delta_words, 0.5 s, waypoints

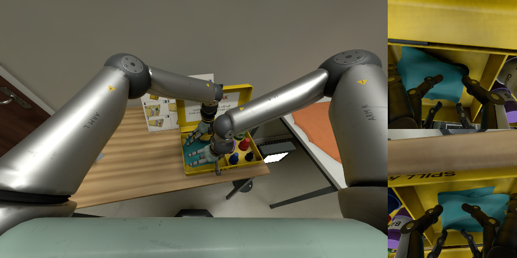R 82 603 286, -6 97 24, -98 -2 -17, 36, tips 0 -28 145, 23 102 129, 0 26 147, -23 102 130. L 67 601 387, 1 99 -14, 99 2 17, 36, tips 0 28 145, 23 -102 130, 0 -26 147, -23 -103 129. Base. Head 0 52. Camera 648, 0 79 61, 100 0 0

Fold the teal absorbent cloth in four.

R left 6 down 21 away 3 tipleft 1 close 1t500500500i500501500m500500500r500501499 L left 6 down 19 away 1 tipaway 0 open 1t500500500i500499500m500499500r500501500 B500500500
